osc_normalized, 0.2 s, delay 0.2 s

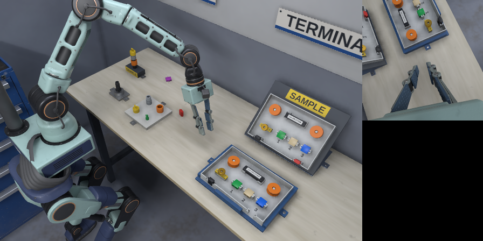R 417 -393 95, -5 -34 -94, -99 16 -1, 28. Base. Camera -213 -900 905, 51 51 -69, 70 -71 -1

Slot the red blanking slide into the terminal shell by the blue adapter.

[0.085, 0.282, 0.002, 0.003, 0.004, -0.052, 0.59, 0.000, 0.000, 0.000]
